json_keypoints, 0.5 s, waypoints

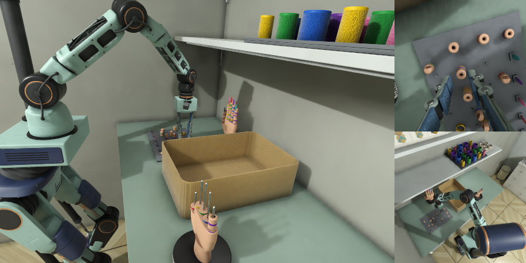R 514 214 85, 0 -1 -100, -99 -17 0, 32. Base. Camera 377 -792 531, 18 90 -39, 98 -17 6
{"arm": {"points": [514.7, 215.0, 205.2, 539.8, 218.5, 85.1, 489.0, 209.9, 85.3]}, "base": [0.0, 0.0, 0.000]}

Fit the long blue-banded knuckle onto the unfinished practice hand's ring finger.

{"arm": {"points": [513.6, 213.6, 173.7, 538.7, 217.4, 53.6, 487.9, 208.4, 53.8]}}
